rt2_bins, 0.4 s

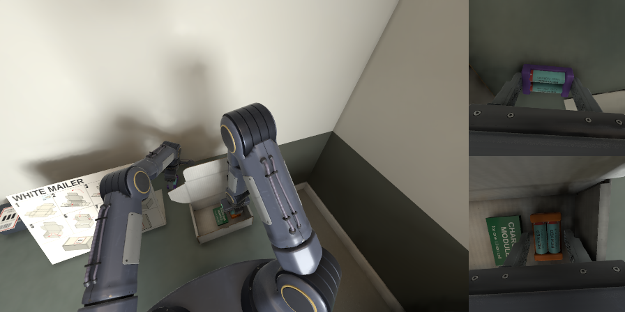R 407 -155 27, 21 0 -98, 3 -100 0, 52. L 659 82 23, 6 19 -98, -95 31 1, 72. Base. Camera 50 -27 788, 64 -23 -74, -34 -94 0

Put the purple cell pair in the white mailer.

0 128 129 170 140 116 202 135 117 124 202 128 128 135 95 128 128 128
